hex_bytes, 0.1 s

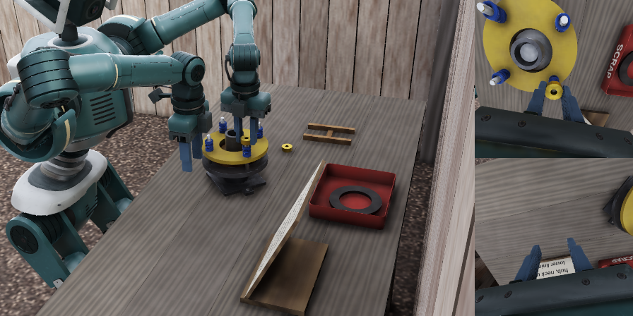R -115 686 1153, 0 100 0, 33 0 94, 46. L 2 737 1336, 0 100 0, 91 0 -42, 27. Base. Camera 898, -1 51 86, 100 3 0

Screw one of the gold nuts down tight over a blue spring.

8008008008008008009457FF7FB7FA7FF7FEA9DFEE800800800
